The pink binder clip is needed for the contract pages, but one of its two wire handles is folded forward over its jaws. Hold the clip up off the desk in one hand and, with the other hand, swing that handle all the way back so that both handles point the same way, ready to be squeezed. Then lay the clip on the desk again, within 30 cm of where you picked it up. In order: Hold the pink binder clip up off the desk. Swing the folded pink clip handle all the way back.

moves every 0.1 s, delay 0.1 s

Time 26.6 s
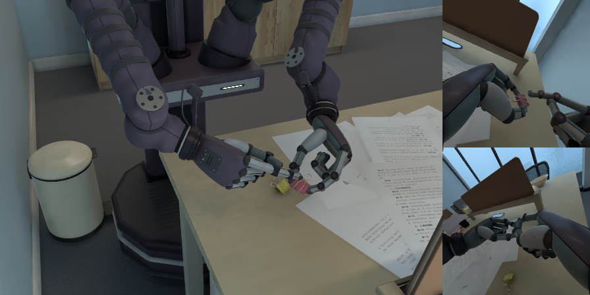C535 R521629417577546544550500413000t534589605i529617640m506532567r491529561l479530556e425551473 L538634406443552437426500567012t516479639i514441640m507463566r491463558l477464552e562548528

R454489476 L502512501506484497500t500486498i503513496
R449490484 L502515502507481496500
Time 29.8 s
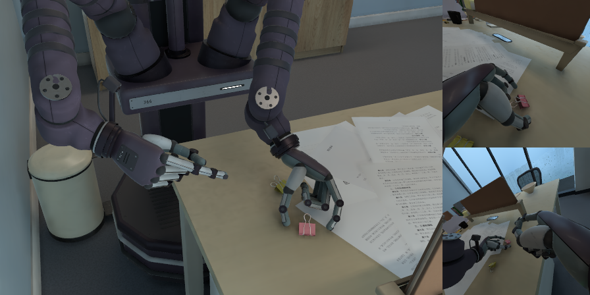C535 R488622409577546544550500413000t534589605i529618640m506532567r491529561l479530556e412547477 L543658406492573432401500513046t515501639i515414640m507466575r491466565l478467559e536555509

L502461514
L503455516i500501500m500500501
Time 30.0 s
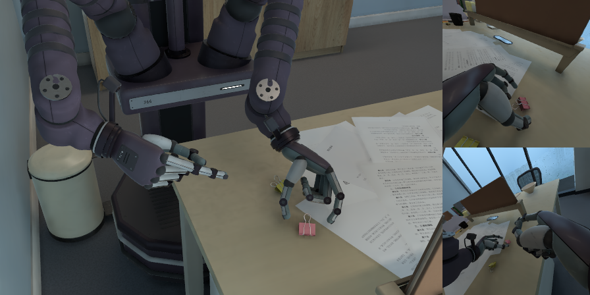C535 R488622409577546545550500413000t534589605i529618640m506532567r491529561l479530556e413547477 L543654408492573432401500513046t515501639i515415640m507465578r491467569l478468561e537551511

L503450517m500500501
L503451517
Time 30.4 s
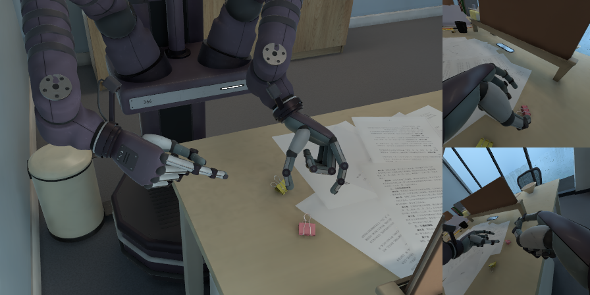C535 R488622409577546545550500413000t534589605i529618640m506532567r491529561l479530556e412547477 L544638413492573432401500513045t515500639i515416640m507465580r491468570l478468562e539541521

L500480507
hold
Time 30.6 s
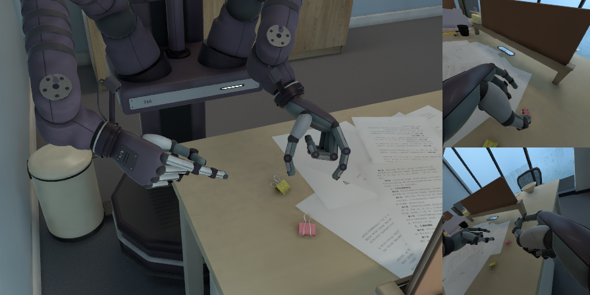C535 R488622409577546545550500413000t534589605i529618640m506532567r491529561l479530556e413547477 L544632415492573432401501513045t515500639i515416640m507465580r491468570l478468562e540537525

hold
hold
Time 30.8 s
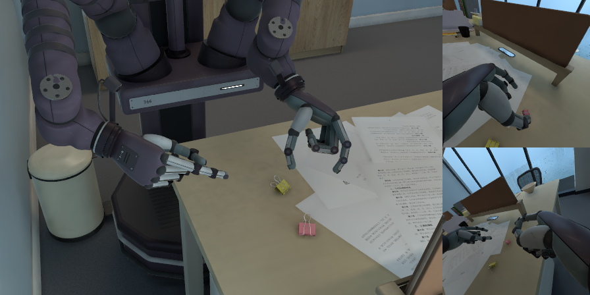C535 R488622409577546545550500413000t534589605i529618640m506532567r491529561l479530556e413547477 L544630416492573432401500513045t515500639i515416640m507465580r491468570l478468562e540536527

hold
L501499501
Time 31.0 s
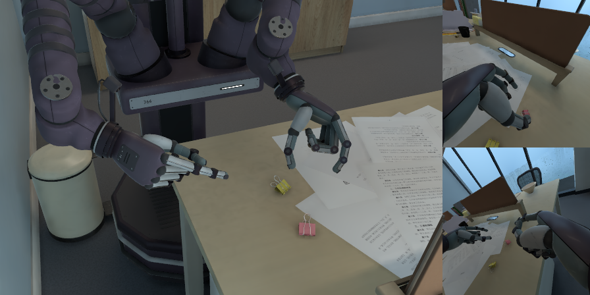C535 R488622409577546544550500413000t534589605i529618640m506532567r491529561l479530556e413547477 L544630416492573432401500513045t515500639i515416640m507465580r491468570l478468562e540536527

hold
hold
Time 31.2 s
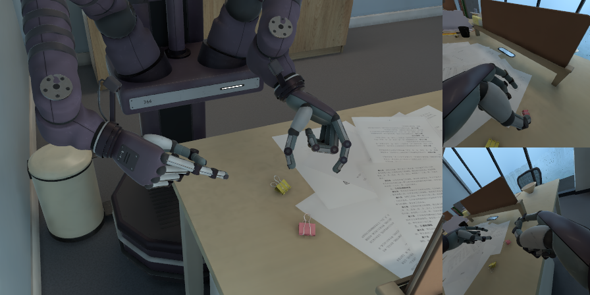C535 R488622409577546544550500413000t534589605i529618640m506532567r491529561l479530556e413547477 L544630416492573432401500513045t515500639i515416640m507465580r491468570l478468562e540536527

hold
hold
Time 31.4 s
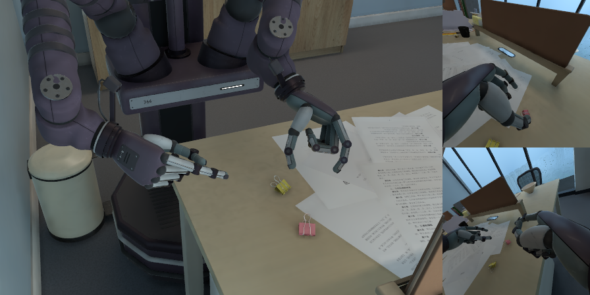C535 R488622409577546544550500413000t534589605i529618640m506532567r491529561l479530556e413547477 L544630416492573432401500513045t515500639i515416640m507465580r491468570l478468562e540536527

hold
hold
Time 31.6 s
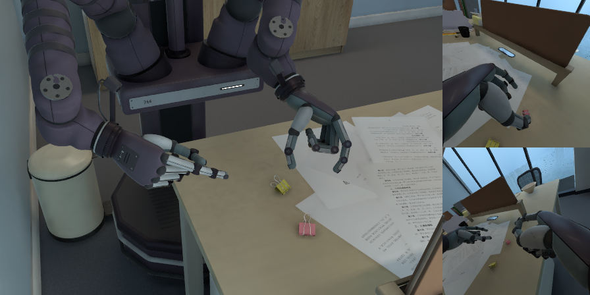C535 R488622409577546544550500413000t534589605i529618640m506532567r491529561l479530556e413547477 L544630416492573432401500513045t515500639i515416640m507465580r491468570l478468562e540536527

done
